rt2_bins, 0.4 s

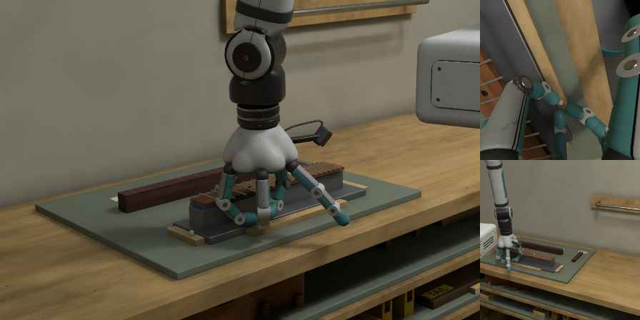R 488 -18 27, 2 -7 -100, 0 100 -7, 16, tips 0 -16 132, 112 -37 130, 10 13 132, -9 13 132, -109 -35 133. Base. Camera -119 904 415, 55 -79 -26, -82 -57 -2

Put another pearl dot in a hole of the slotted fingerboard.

0 128 128 126 128 128 128 233 128 127 130 132 127 125 128 129 130 127 129 130 124 127 125 128 128 128
